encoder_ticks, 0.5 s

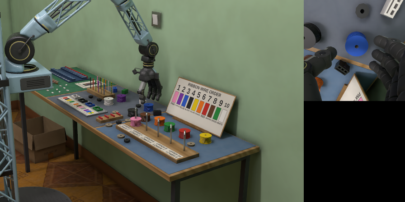R joints 14 46 13 103 -17 32 -17, 723 -46 74, 0 0 -100, 89 45 0, 72, tips 0 -48 176, 30 45 178, 0 47 178, -30 46 178. Torso joints 523. Base. Camera -384 -2140 821, 45 84 -31, 88 -47 1
2202,2573,2192,3220,1855,2417,1856,72,0,-48,176,30,45,178,0,47,178,-30,46,178,523,0,0,2048

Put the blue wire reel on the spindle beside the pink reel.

2197,2579,2191,3216,1854,2411,1859,72,0,-48,176,30,45,178,0,46,178,-30,45,178,523,0,0,2048
